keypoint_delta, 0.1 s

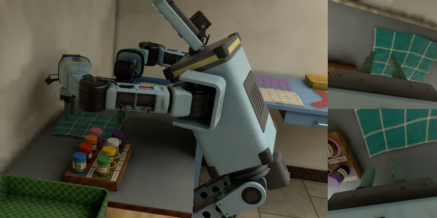R -106 633 1517, 1 100 0, 7 0 100, 39. L -315 634 1526, -1 100 0, 9 1 100, 40. Base. Camera 720, 4 35 94, 99 -11 0

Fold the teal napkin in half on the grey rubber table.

R481522488498500501500500501 L481521497501500501499500501 B500500500
